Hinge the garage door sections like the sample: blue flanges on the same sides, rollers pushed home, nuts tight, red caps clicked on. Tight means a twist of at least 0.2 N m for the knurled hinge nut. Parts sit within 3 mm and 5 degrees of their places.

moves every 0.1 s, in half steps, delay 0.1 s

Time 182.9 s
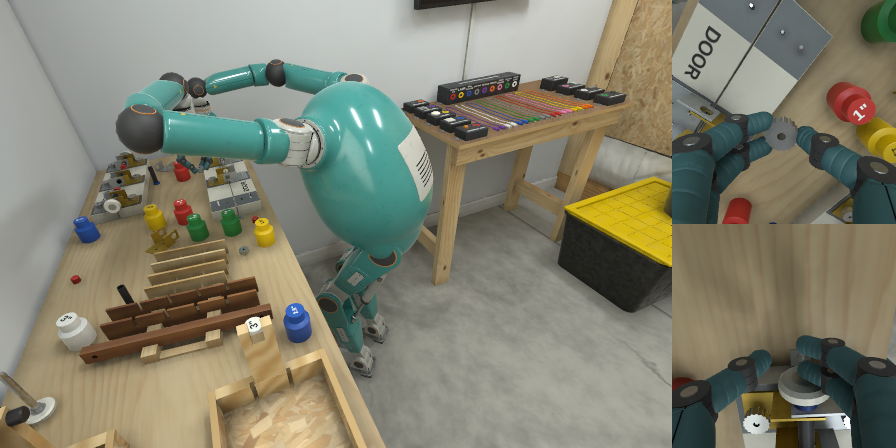C535 R372630578499600502593500537020t500481646i512518647m488518647e441569606 L395607503499600499439499421017t500517645i512483646m488484646e401553426

L558476611503526499500
L557490608503526499500
L553510602500524500500
Rm500499499 L540552577500524500500
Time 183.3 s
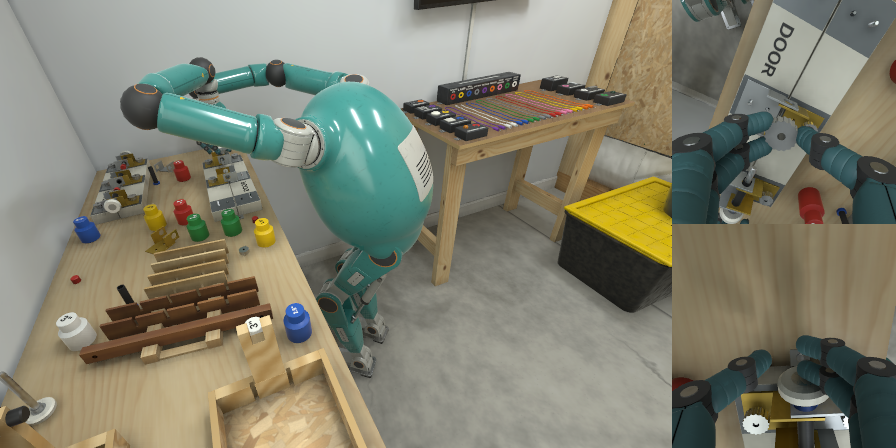C535 R372630578499600502593501537020t500481646i512518647m488518647e441569606 L406606523499600499427499432017t500517645i512483646m488484646e394549450

L526586547503522499500
L510594517501518498500e482538523
L503578503500512500500
L500548500502506501500
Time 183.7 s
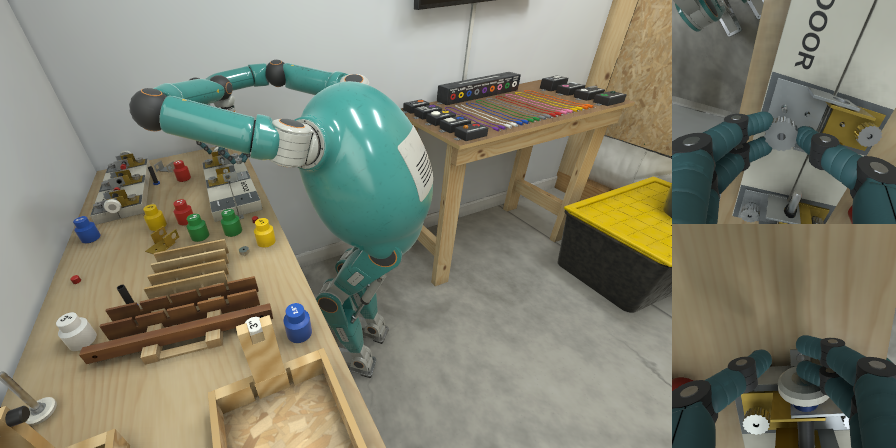C535 R371630578499600502593501537019t500481646i512518647m488518647e441569606 L410624529500600499418499443017t500517645i512483646m488484646e390556458

hold
hold
hold
Rm500501500
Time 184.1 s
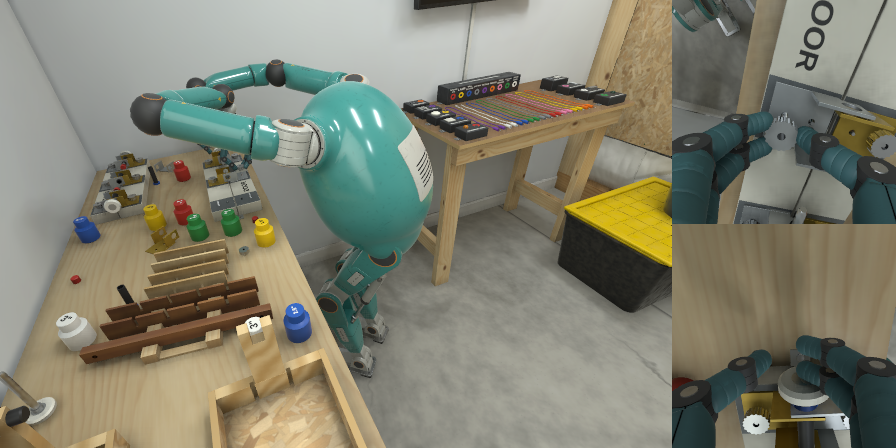C535 R372630578499600502593501537019t500481646i512518647m488517646e441569606 L410626529500600500418500443017t500517645i512483646m488484646e390557458

L501500498500502500500
L500502494t500492497i500508497
L501502492498502499500
L500502494498502499500
L502506496
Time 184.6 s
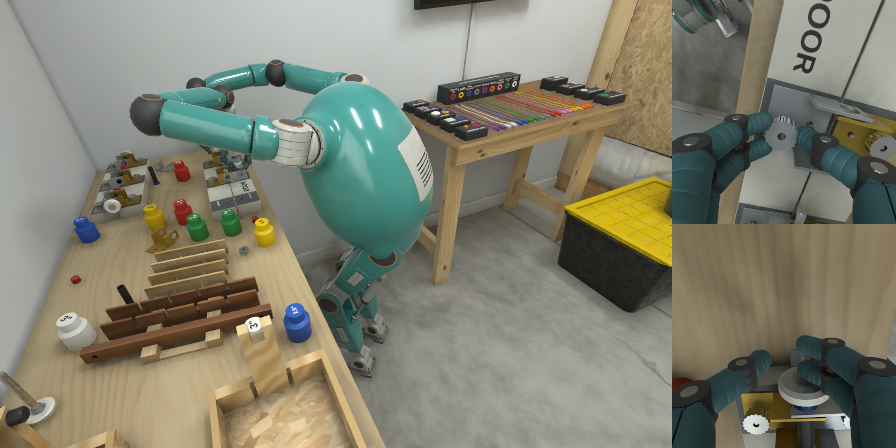C535 R371630578499600502593501537020t500481646i512518647m488518646e441569606 L410627528500600499417500445017t500517645i512484646m488484646e390557457

L501510498
L500510500
L500510500
L500512500
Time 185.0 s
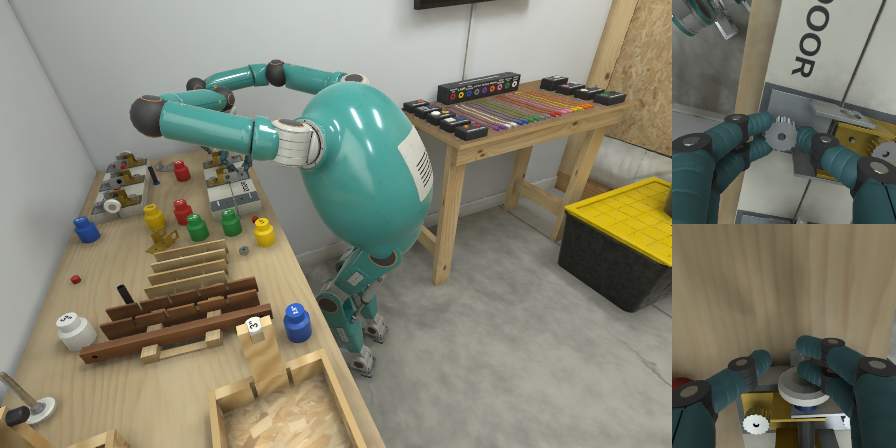C535 R372630578499600502593501537020t500481646i512518647m488518646e441569606 L410629528500600499417500445017t500517645i512484646m488484646e390559457

L500512500
hold
L500502500
hold
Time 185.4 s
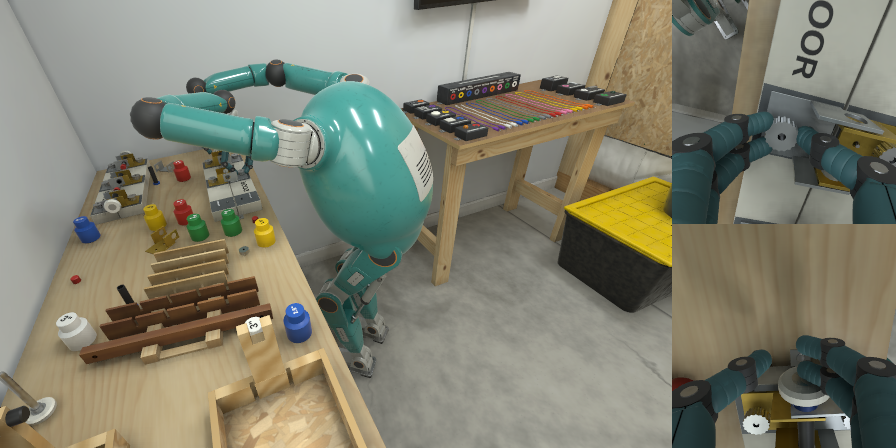C535 R372630578499600502593501537020t500481646i512518647m488518646e441569606 L410630528500600499417500445017t500518645i512484646m488484646e389559457

hold
L500500500500524500500
L500500500499546502500
L500498500499556502500
L500500500500552500500
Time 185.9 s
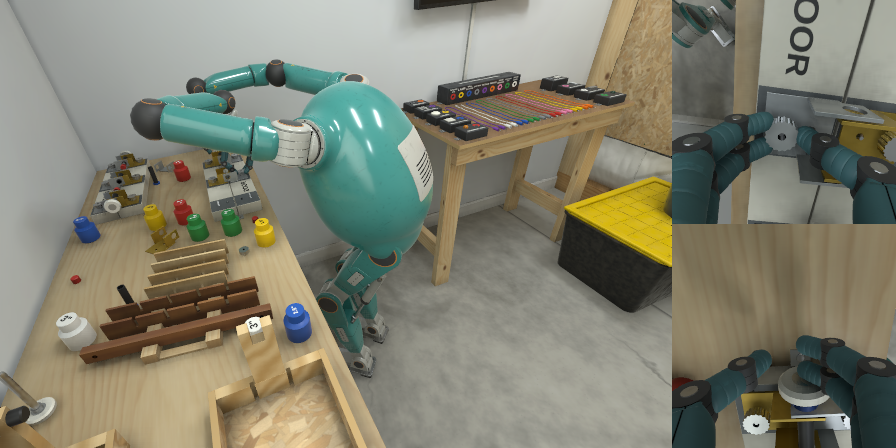C535 R372630578499600502593501537020t500481646i512518647m488518646e441569606 L410630528499600499405499470017t500518645i512484646m488484646e389561458

Rm500500501 L500500500500532500500
L500498500500512500500
Rm500499500
Rm500499500
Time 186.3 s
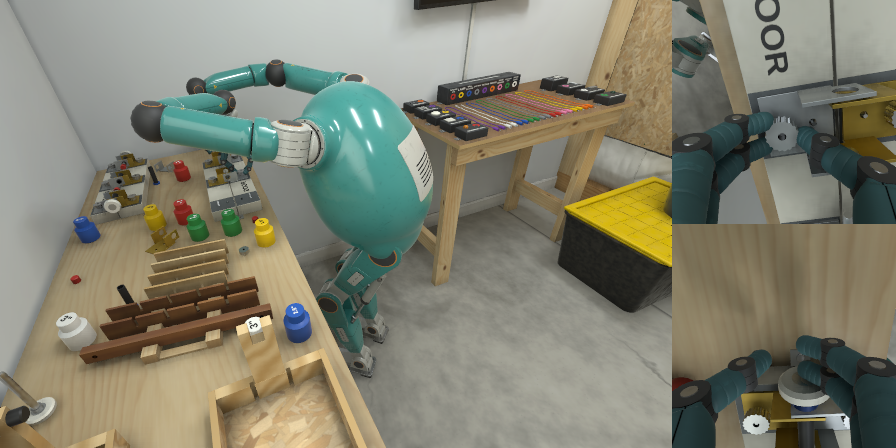C535 R372630578499600502593501537020t500481646i512518647m488519647e441569606 L410630528500600499401500484017t500518645i512484646m488484646e389561457

Lt500493498i500505498m500505498
Lt500498499i500502499m500502499
L503496497t500501500i500499500m500499500
Rm500499499 L520496489500504500500
L536498487500500500500
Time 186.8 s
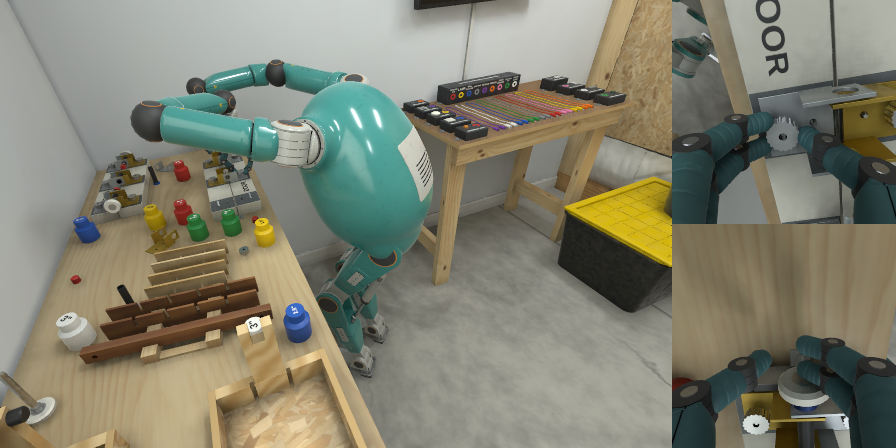C535 R371630578499600502593501537020t500481646i512518647m488518647e441569606 L412630527499600499401499485024t500524646i512483646m488483646e389561457

R501500498 L520500515500460500500e501488524
L494500547501420498500e501488546
L469500539501428498500t500490497e502496527
L458502507501460498500t500487497e499502491
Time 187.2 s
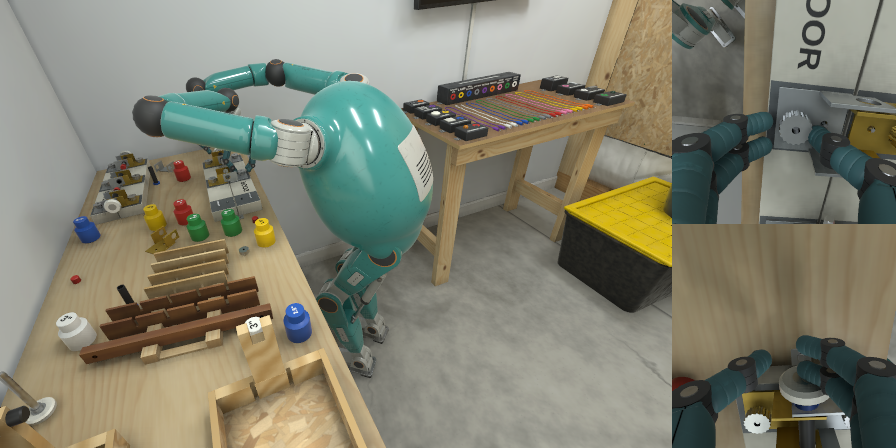C535 R372630578499600502593501537020t500481646i512518647m488518646e441569606 L409630533500600499417499445021t500521645i512483646m488483646e389559462

L469500474500510500500t500491497e499504465
L491500459500552500500t500499500i500499500m500498500e500504457
L510504454498572499500t500503501i500507498e501508461
L520502461499570502500i500513497e502504468
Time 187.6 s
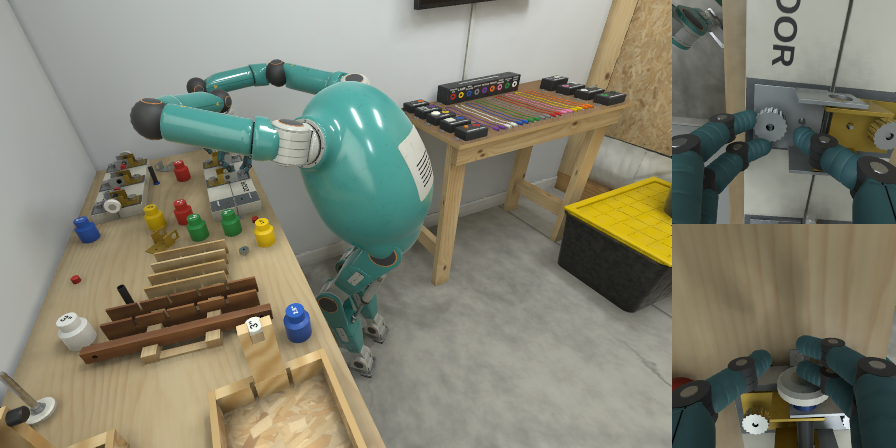C535 R372630578499600502593501537019t500481646i512518647m488518646e441569606 L408629527500600500404500471025t500517644i512474648m488475648e389560455

L536504476497542501500i500512498m500507499e500500494
L542502509500504500500i500503499m500509498e499496528
L520500545500452500500i500499500m500504499e499490554
L488500560500416500500t500499500i500497501m500501500
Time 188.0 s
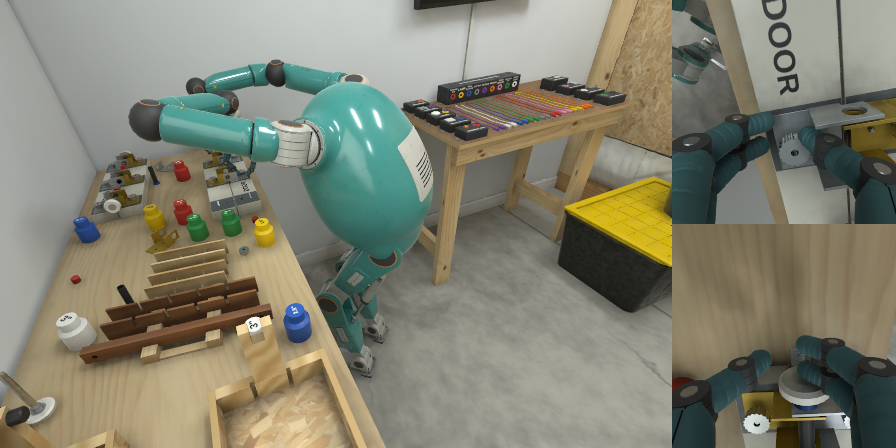C535 R371630577499600502593501537020t500481646i512518647m488518646e441569606 L413630527499600499404499473026t500526647i512484645m488482646e389559458

L467500545503426499500t500493498m500499500
L458500507501462498500t500490498
Rm500500501 L468500472500512500500
L491500458500552500500t500499500
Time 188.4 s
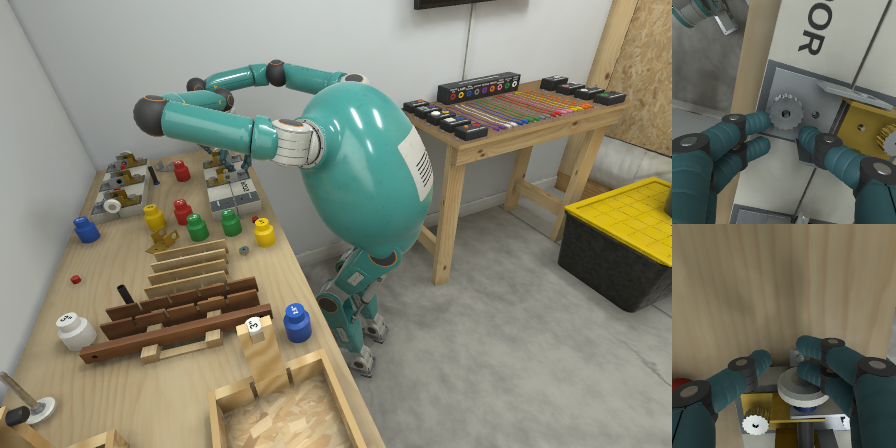C535 R372630578499600502593501537020t500481646i512518647m488518646e441569606 L407630531500600499415500447024t500519645i512475648m488481646e389560459

L510502454500572500500t500501500
L520504461499570502500i500512497
L535504478497542501500i500511497m500507499
Rm500500499 L541500510498504499500i500503499m500509498e500492530
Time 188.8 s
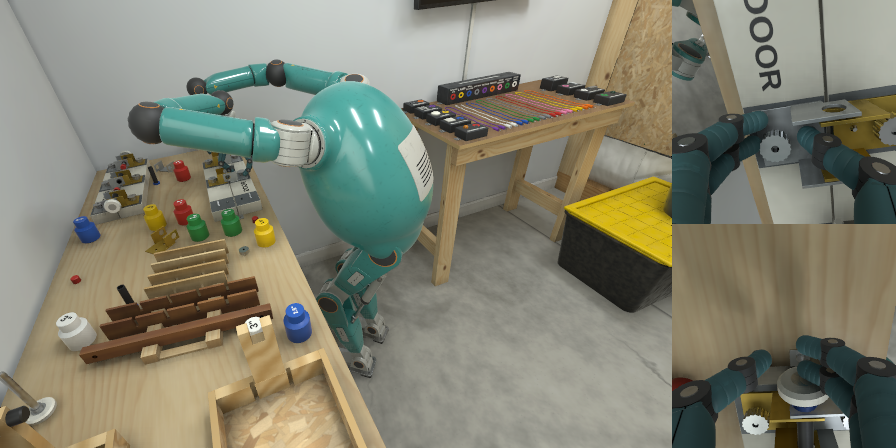C535 R371630578499600502593501537020t500481646i512518647m488519648e441569606 L412630524500600500401500488022t500520645i512483646m488480647e389561453

Rm500499499 L520500545500452500500i500499501m500503500e500486552
L490500561500416500500t500499500e501490556
L465500542503428499500t500493499m500499501e501496529
L456500506501462498500t500490498i500499500m500499500
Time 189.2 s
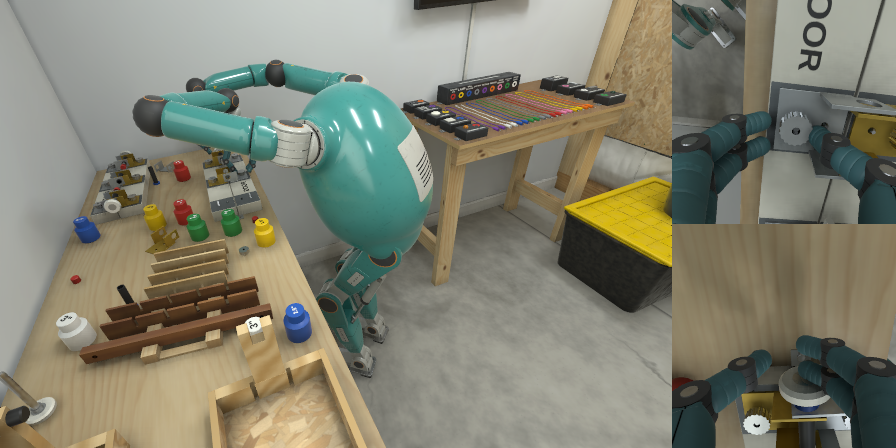C535 R371630578499600502593501537020t500481646i512518647m488519647e441569606 L410630532500600499415499447026t500524646i512481647m488481647e389559462

Rm500498499 L469500474500510500500
Rm500499500 L491502459500552500500t500499500
L510502454499572502500
L520502461499570502500i500512497
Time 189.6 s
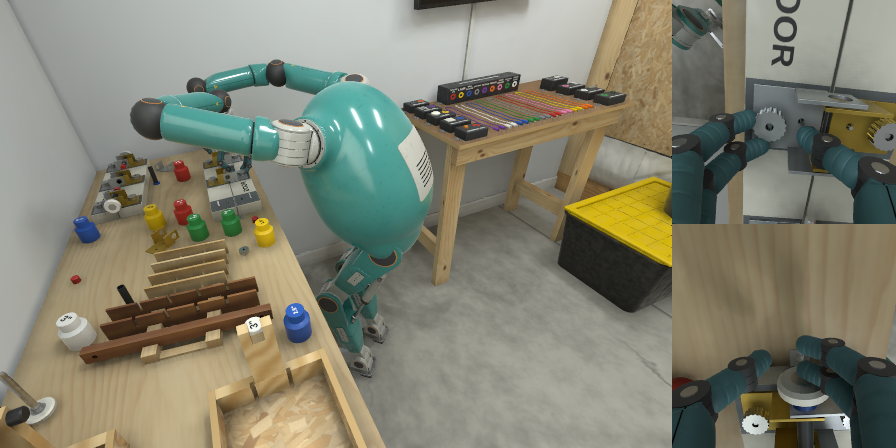C535 R372630578499600502593501537019t500481646i512518647m488518646e441569606 L408629527500600500404500471029t500519645i512474648m488474648e389560455

L535504478497542501500t500501500i500511497m500507498
L542502509500504500500i500503499m500509498
L520500545500452500500i500499501m500503500
L488500560500416500500e501488555
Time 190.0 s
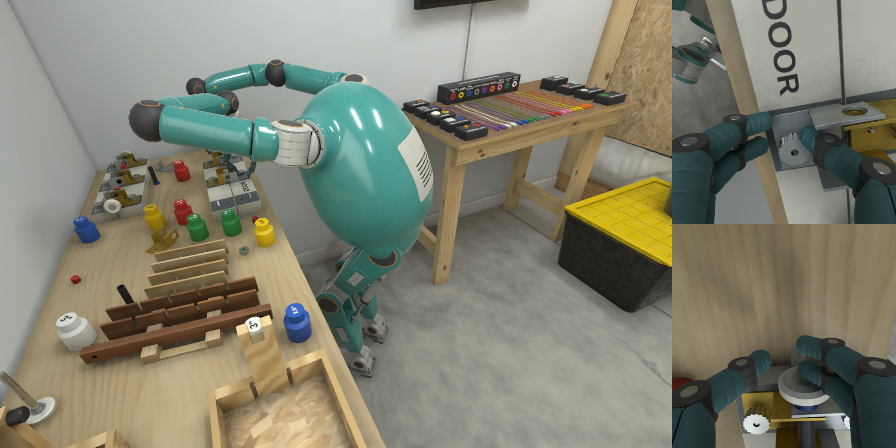C535 R371630578499600502593501537020t500481646i512518647m488519647e441569606 L413630527499600498404499473028t500527647i512482646m488481646e389560458

L465500542503428499500
L456500506501462498500t500490498
L470500473500510500500
L491500459500552500500t500498500
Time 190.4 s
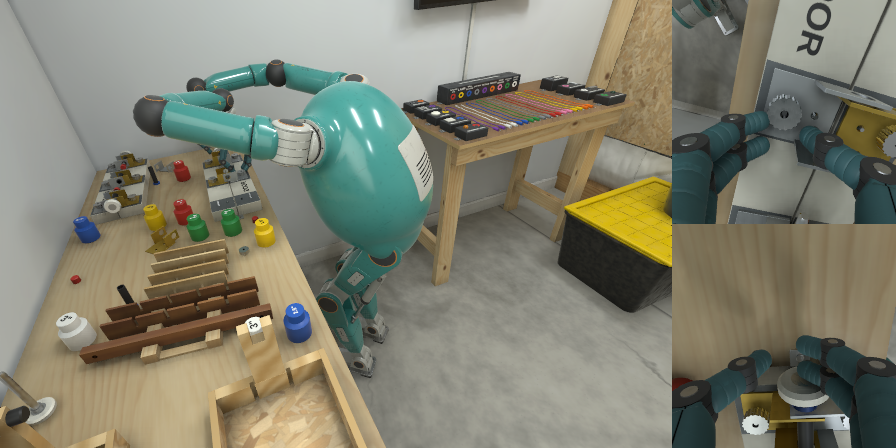C535 R372630578499600502593501537020t500481646i512518647m488518647e441569606 L407630531500600499415500447025t500520645i512474648m488481647e389559459

Rm500499499 L509502456500572500500t500501500i500507498
L520500463500570500500i500513497
L535502478497542501500i500511497m500507498
L542502509499504502500i500503499m500509497
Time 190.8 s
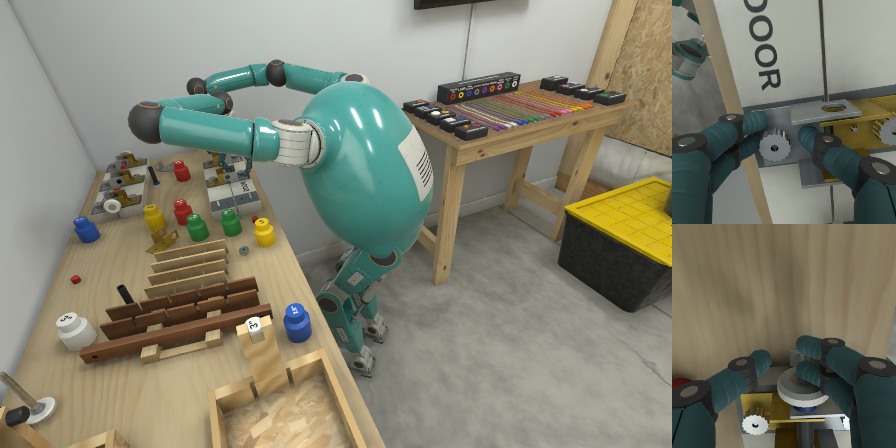C535 R371630578499600502593501537020t500481646i512518647m488518646e441569606 L412630524500600499401500487022t500520645i512483646m488479647e389561453

L521500543500454500500i500499500m500503499e499488554
Rm500499500 L488500560500416500500i500498501e501488556
L465500544503426499500t500493499e499496528
L458500509501456498500t500490498m500499500e501502492
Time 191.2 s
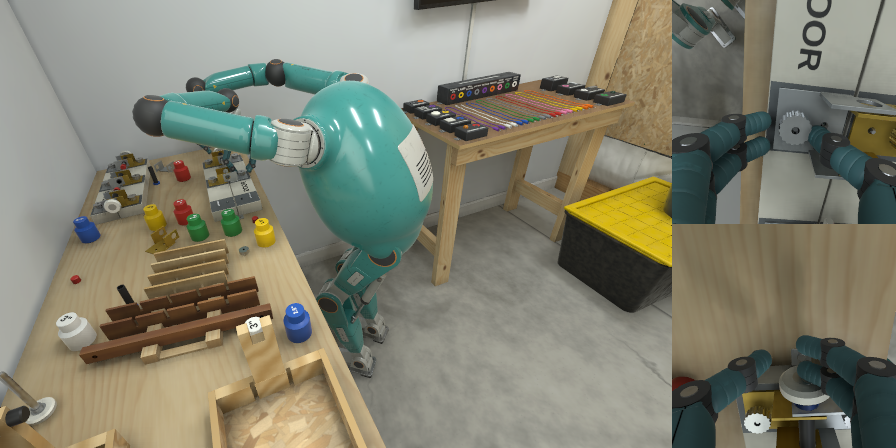C535 R371630578499600502593501537020t500481646i512518647m488518646e441569606 L410630533500600499416499446026t500524646i512481646m488481646e389559462

Rm500500501 L467500491500480500500t500494499
Rm500500501 Lt500499499
Lt500501500
hold
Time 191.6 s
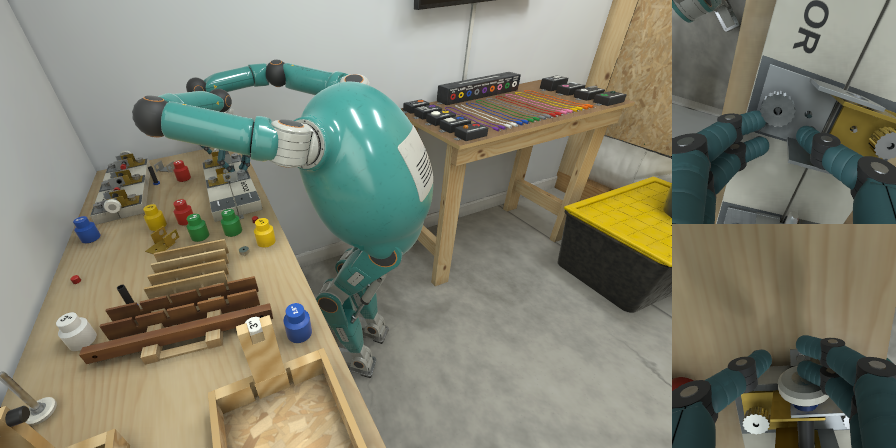C535 R372630578499600502593501537020t500481646i512518647m488518647e441569606 L406630532500600499421499439023t500519645i512478647m488480646e389559460

L500500496500506500500i500504498
L501500481500532500500i500505498
L504500463500560500500
Rm500499499 L513500453500572500500i500510498
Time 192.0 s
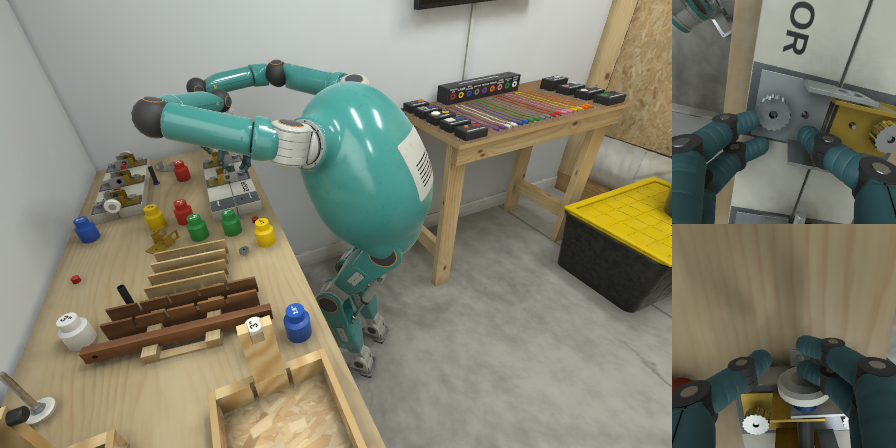C535 R372630578499600502593501537020t500481646i512518647m488518647e441569606 L407630529500600499409500458028t500520645i512470648m488480646e389560457

L521500459500570500500i500515497
L534504480497542501500i500513497m500508499
L543502511498504499500i500502500m500510498e500490530
Re498490495 L522500546500452500500i500497501m500504499e501486555
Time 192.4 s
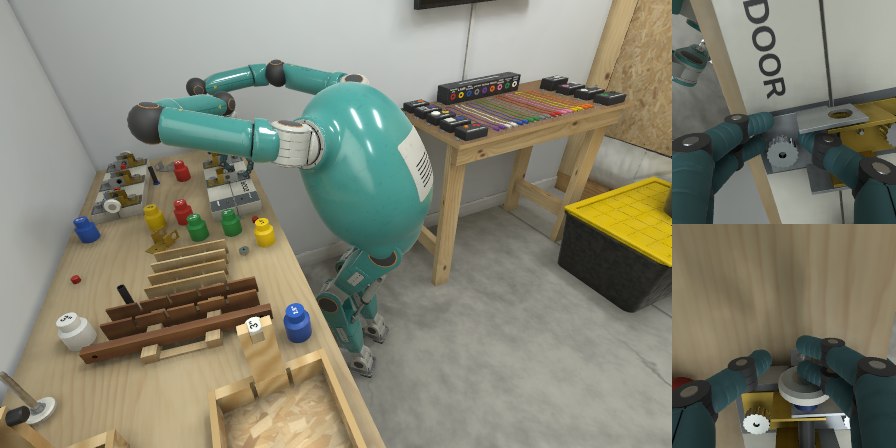C535 R371630578499600502593500537020t500481646i512518647m488518647e441569606 L413630525500600499401500486022t500521646i512485645m488480647e389560456

Rm500499500 L488500560500416500500m500501500e501490556
L465498542503428499500
L456500506501462498500t500490498
L468500474500510500500
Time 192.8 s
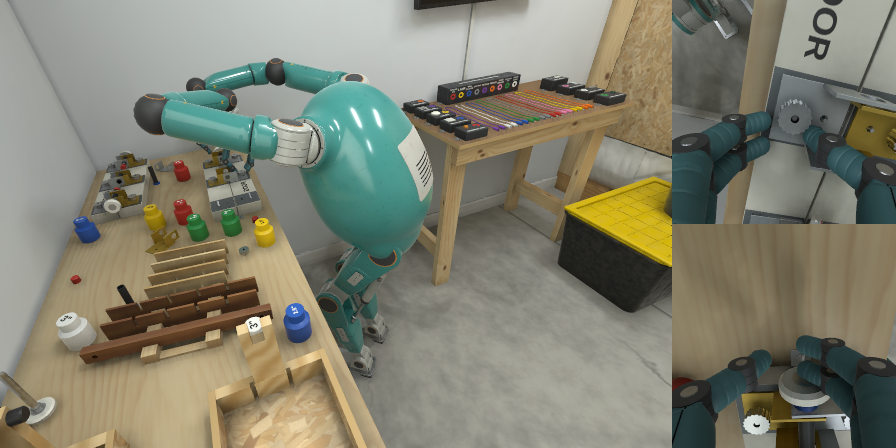C535 R372630578499600502593501537020t500481646i512518647m488518647e441568605 L407630532500600499418500443024t500520645i512478647m488481647e389559461

L491500459500552500500t500499500
L511502453500572500500
L521502459499572502500i500513498
L535504478497542501500t500501500i500511497
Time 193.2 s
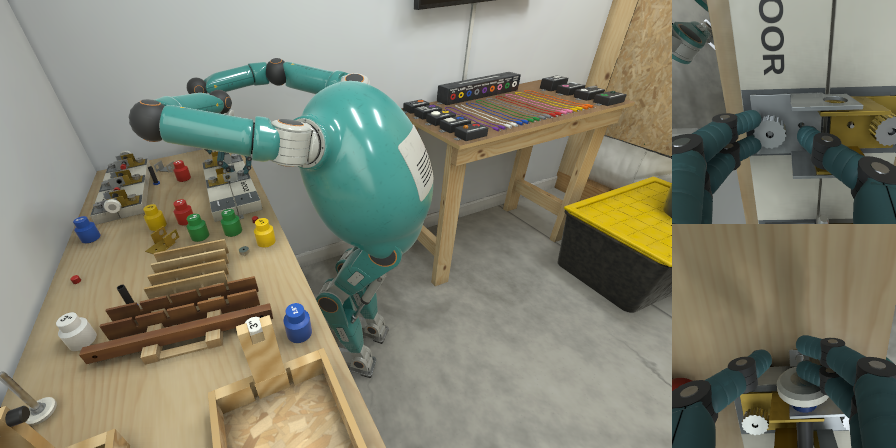C535 R372630578499600502593501537020t500481646i512518647m488518647e441568606 L410630524500600499401500486025t500520646i512480647m488476648e389560453

L541502510500504500500i500503499m500509498
L522500546500454500500i500499500m500503499e498490553
L490500561500416500500e500488558
L465500542503426499500m500499500e503494529
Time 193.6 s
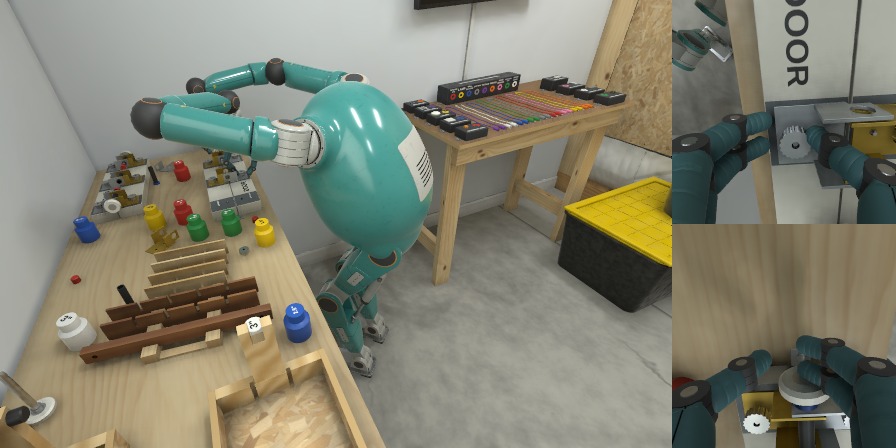C535 R371630578499600502593501537020t500481646i512518647m488518647e441567605 L412630530499600499410499457030t500528647i512481646m488481646e389559461

L456500506501460498500t500490497m500499500
L468500472500512500500t500494498
L491498459500552500500t500499500
L510502454499572502500i500507499
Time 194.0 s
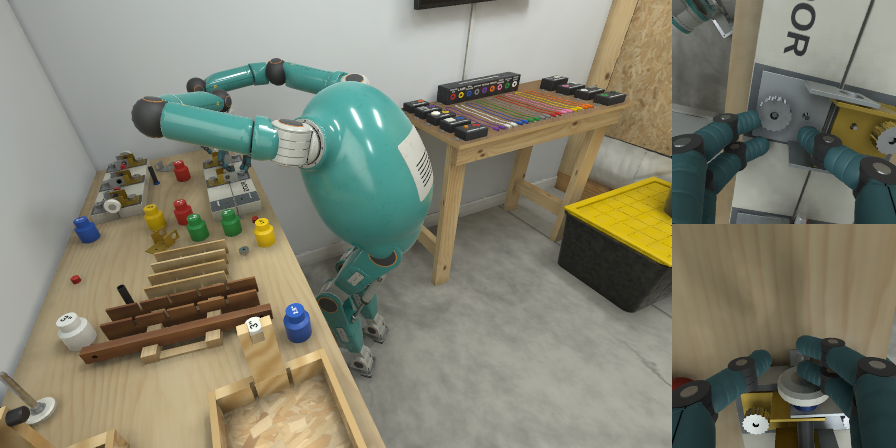C535 R372630578498600502593501537020t500481646i512518647m488518647e441568606 L407630528500600500407500464029t500520645i512470649m488478647e389560457

L520502461499570502500i500513497
L538504477496542500500i500512497m500507498
L542502509500504500500i500504499m500509498
L520500545500454500500i500499500e501486550
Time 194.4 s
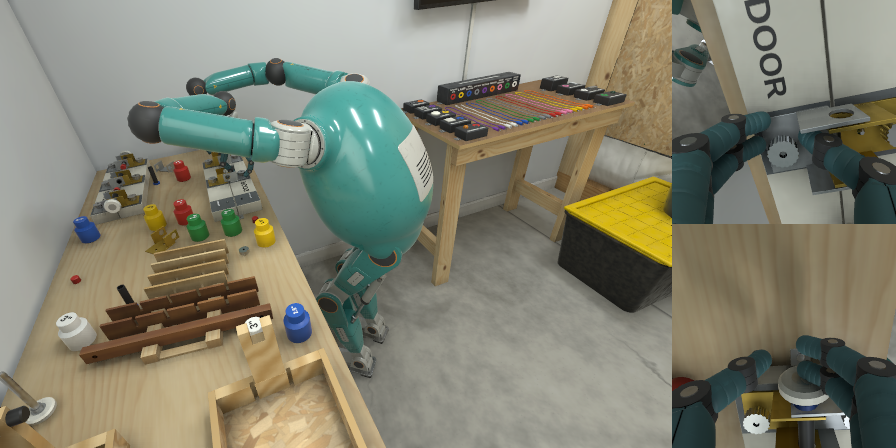C535 R371630578499600502593501537020t500481646i512518647m488518647e441568605 L413630525499600499401499485023t500521646i512483646m488480646e389560456

L488500560501418498500i500498501m500501500
L464498546504428500500
L456500506500460500500t500490498
L468500474500510500500
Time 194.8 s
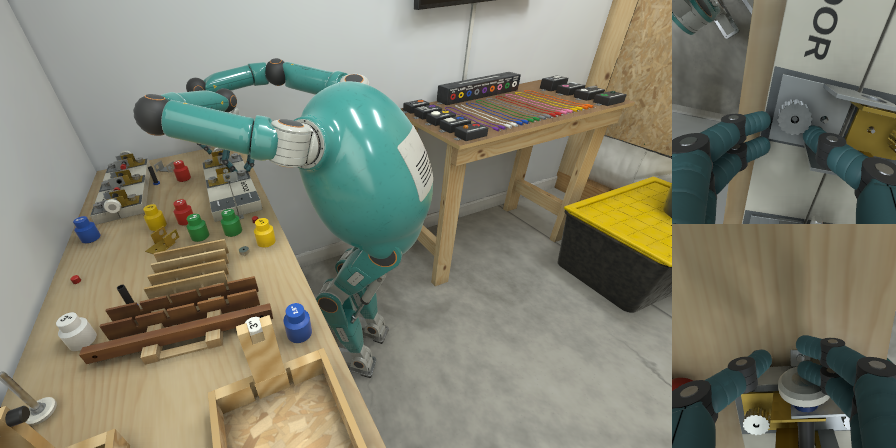C535 R372630578499600502593501537020t500481646i512518647m488518647e441568606 L407630532500600499418499443023t500521646i512481647m488481646e389559461

L491500459500552500500t500499500
L510502454500572500500t500501500
L518502462500564500500i500513497
L518504483496502500500i500513497e502494501
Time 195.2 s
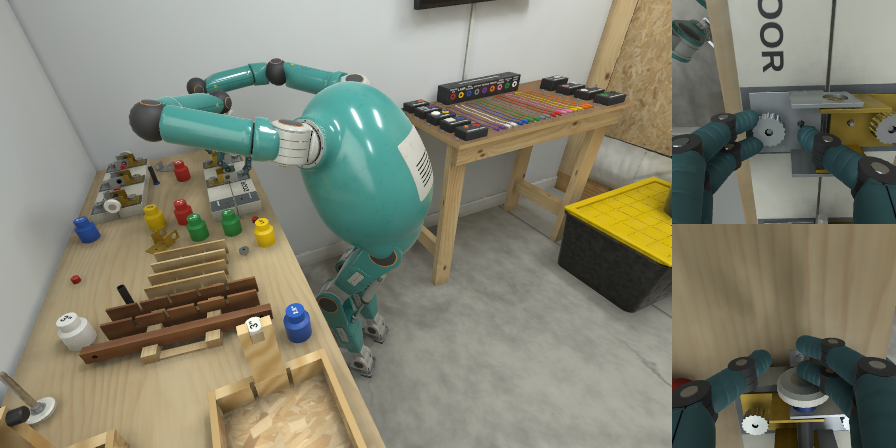C535 R372630578499600502593501537020t500481646i512518647m488518647e441568606 L409630525500600500402500480027t500520646i512480647m488474648e389561453

L508502516497436501500i500505499m500509498e500486526
L503502525500410500500i500500501m500509498e502488531
L502504512500418500500i500498500m500509498e503490514
L500504500500450500500i500498500m500503500
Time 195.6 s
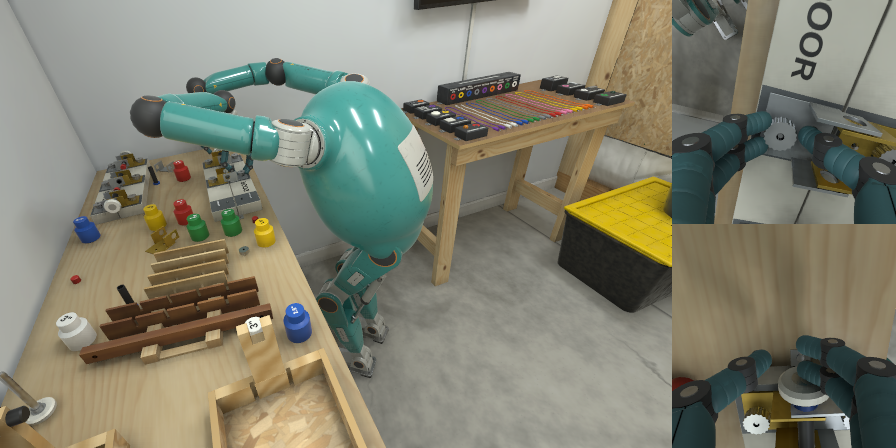C535 R372630578499600502593501537020t500481646i512518647m488518647e441568606 L410631528500600499429499430022t500520646i512481647m488482646e390558458

Lm500501500
Lm500500501
Lm500501500
Lm500500499
Lm500500499
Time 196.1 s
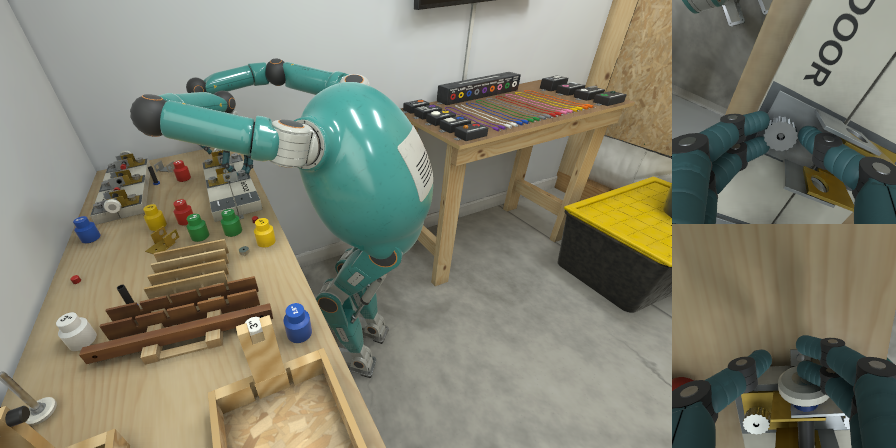C535 R372630578499600502593501537020t500481646i512518647m488518647e441568606 L410631528500600499431499428023t500520645i512480647m488481646e390558458

Lt500495500i500505500m500501500
Lm500499500
L502502501t500495500
Lt500491497i500507498m500507498
Lt500475487i500520491m500520492
Lt500462474i500530484m500531485
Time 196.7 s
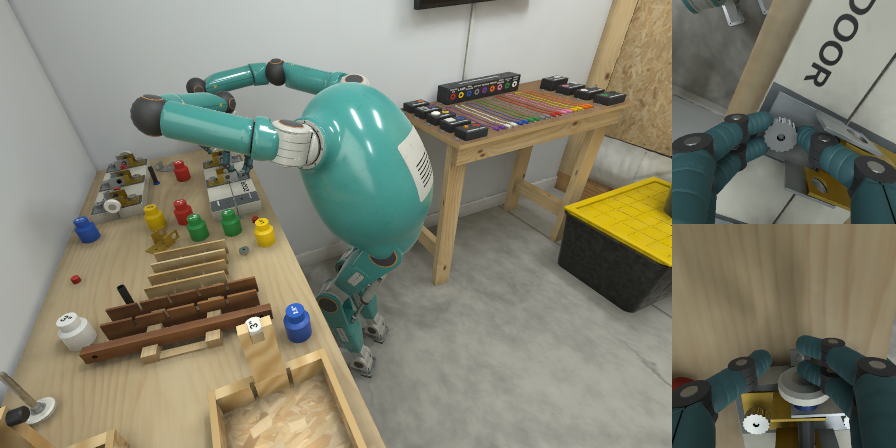C535 R371630578499600502593501537020t500481646i512518647m488518647e441568606 L410631528500600499431499428015t500516645i512484646m488483646e390558458

Lt500460471i500532482m500531484
Lt500463476i500529485m500529486
L501498503502504501500t500461473i500532483m500532484
L501498503502516501500
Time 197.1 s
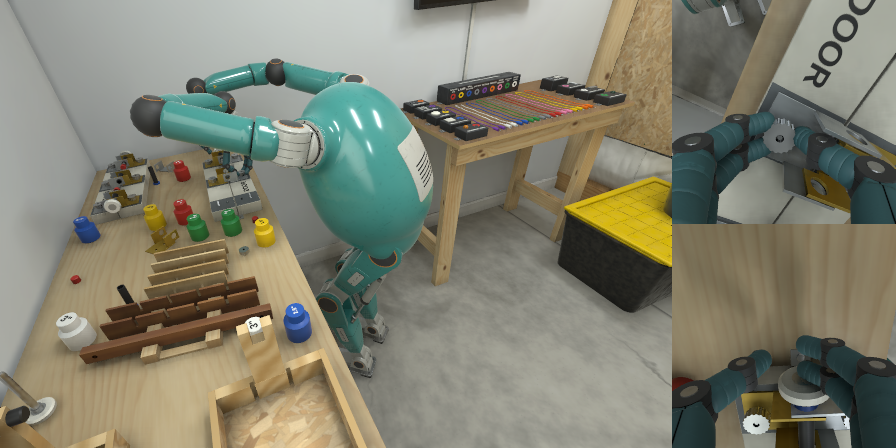C535 R371630578499600502593501537020t500481646i512518647m488518647e441568606 L410631528500600499429499429014t500515644i512485646m488484645e390558458

L501498503500530500500
L502498501500536500500m500531484
L502498501500538500500
L502498501500538500500
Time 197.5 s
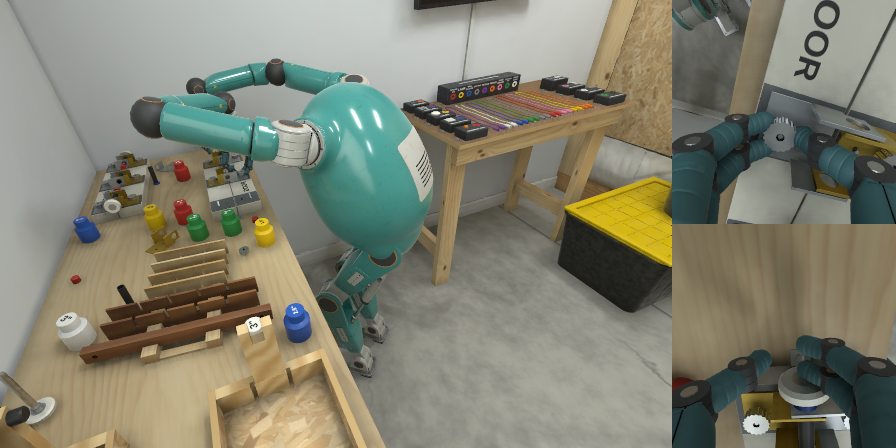C535 R371630578499600502593501537020t500481646i512518647m488518647e441568606 L410631528500600500416500446014t500515644i512484646m488485645e389559457

L502500501499536502500
L503500499499528502500
L503498499500520500500
L503498499498516499500
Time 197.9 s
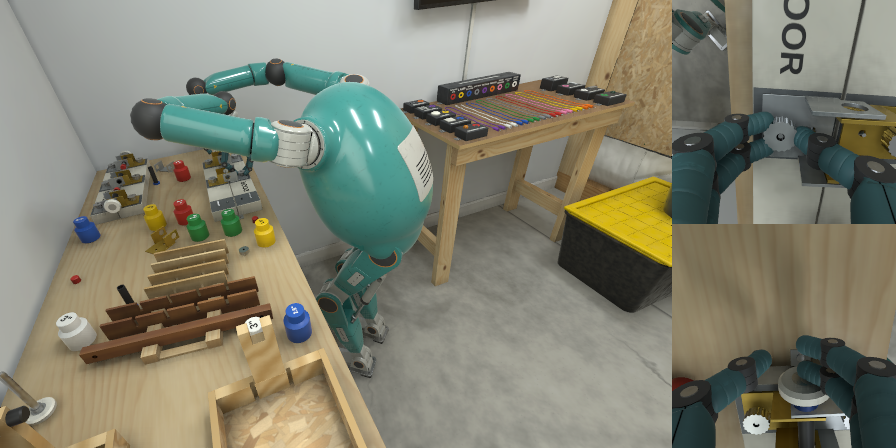C535 R371630578499600502593501537020t500481646i512518647m488518647e441568606 L410631528500600500406500465013t500515644i512484646m488485645e389560457

L503500499498514499500
L503500499500514500500i500534481m500529485
Rm500500499 L503498499500514500500
L503498499499514502500
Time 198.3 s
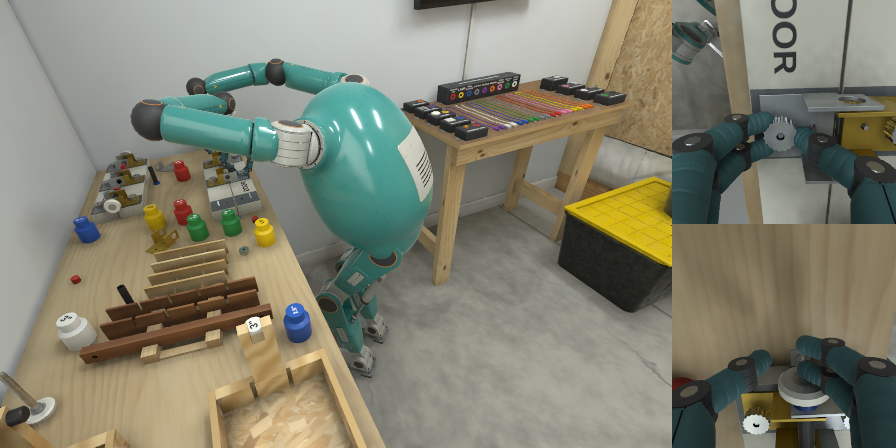C535 R371630578499600502593501537020t500481646i512518647m488518646e441568606 L410631528500600499404500473013t500515644i512484646m488486645e389561458

L503500499499516502500
L503500497500516500500
L501500498500494500500
Rm500500501
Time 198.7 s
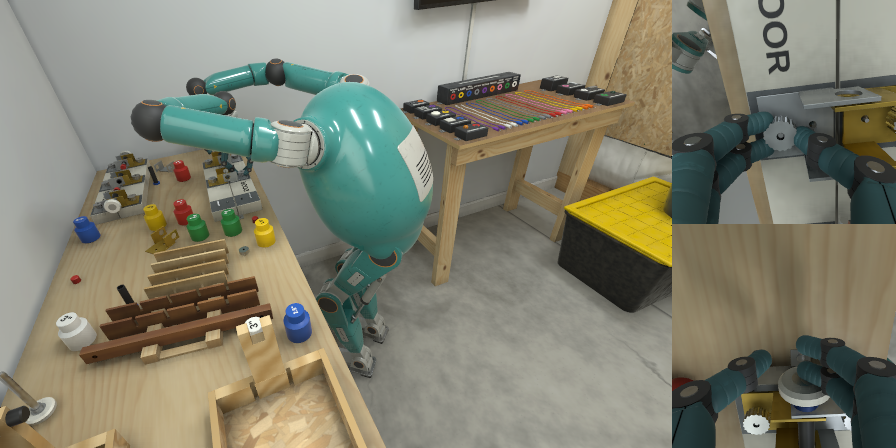C535 R371630578499600502593501537020t500481646i512518647m488518646e441568606 L410631528500600499403500476013t500515644i512484646m488486645e389561458

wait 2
L500500500500502500500
Lt500476488i500520491m500516493
Lt500498499i500502499m500502499
Lt500501500i500499500m500499500
Rm500499500 Lt500503500i500498500m500498500
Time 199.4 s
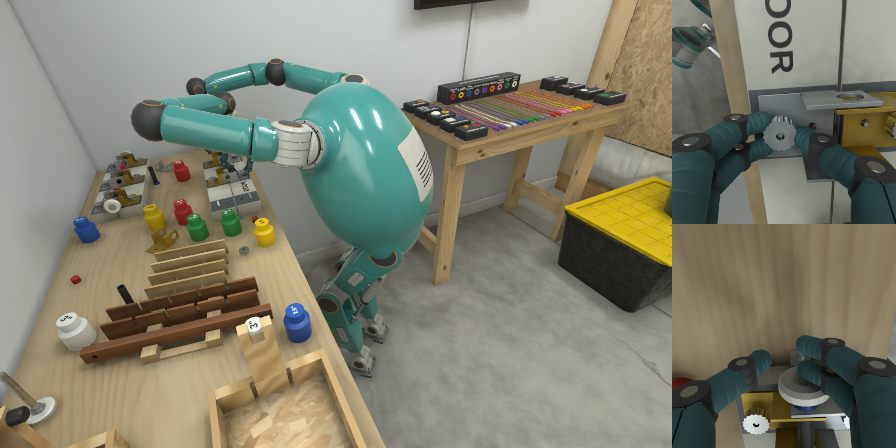C535 R372630578499600502593501537020t500481646i512518647m488518647e441568606 L410631529500600499403500474019t500518645i512481646m488483646e389561458

L501500498t500503500i500497500m500497500
Lt500503500i500497500m500497500
hold
hold
Lt500502500
